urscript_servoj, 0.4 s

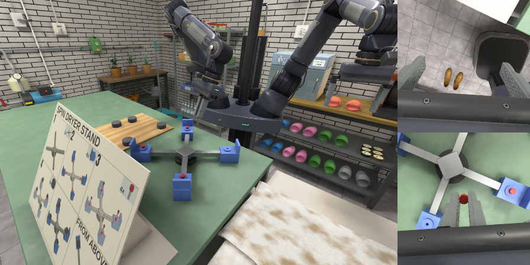R joints -6 34 33 103 -58 70 104, 460 -84 990, 26 -22 -94, -62 -78 1, 12. L joints 0 1 -16 99 -20 75 -13, 361 384 1067, 0 0 -100, 0 -100 0, 110. Torso joints 503. Base. Camera 1032 157 1250, -81 -34 -48, -39 92 2
servoj([-0.1132, 0.5905, 0.5773, 1.7997, -1.0191, 1.2272, 1.8207]) # right
rq_move(227) # right
servoj([0.0078, 0.0151, -0.2862, 1.7271, -0.3434, 1.3096, -0.2192]) # left
rq_move(0) # left
set_torso([0.503])
set_base([0.000, 0.000, 0.0000])

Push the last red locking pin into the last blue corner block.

servoj([-0.3367, 0.8636, 0.5592, 1.5861, -1.0703, 1.3117, 2.0215]) # right
rq_move(255) # right
servoj([0.0079, 0.0147, -0.2863, 1.7267, -0.3425, 1.3109, -0.2200]) # left
set_base([0.000, 0.000, 0.0002])
